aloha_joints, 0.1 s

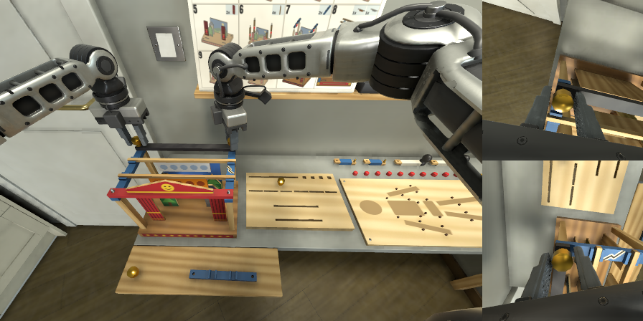R joints 99 10 -110 69 -75 77 -46, 517 -31 244, 0 0 -100, -98 -21 0, 32. L joints 78 34 -73 69 77 -96 26, 555 237 242, 0 0 -100, -11 -99 0, 32. Torso joints 480. Base. Head -7 47. Camera 119 -10 592, 68 -8 -73, -12 -99 0
[1.366, 0.601, -1.280, 1.206, 1.349, -1.670, 0.455, 0.29, 1.730, 0.170, -1.912, 1.206, -1.309, 1.339, -0.804, 0.29, 0.480, 0.000, 0.000, 0.000, -0.121, 0.821]

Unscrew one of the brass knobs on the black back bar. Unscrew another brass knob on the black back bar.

[1.379, 0.604, -1.307, 1.205, 1.366, -1.657, -0.006, 0.29, 1.743, 0.162, -1.938, 1.203, -1.285, 1.325, -0.349, 0.29, 0.480, 0.000, 0.000, 0.000, -0.122, 0.821]
